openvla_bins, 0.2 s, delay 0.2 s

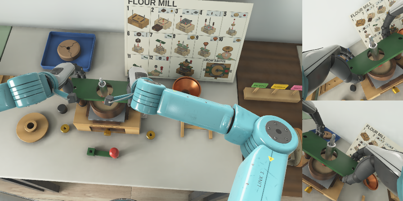R -60 -29 819, -23 40 89, 5 -91 42, 62, tips 14 7 125, 23 84 126, 6 84 125. L -221 -38 817, 19 42 89, -4 91 -42, 62, tips 15 -8 125, 24 -85 125, 6 -85 125. Base. Camera 918, 2 -42 -91

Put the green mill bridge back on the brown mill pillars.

128 131 132 128 130 127 125 128 128 128 128 128 128 128 128 128 128 131 133 128 130 127 125 128 128 128 128 128 128 128 128 128 128 128 128
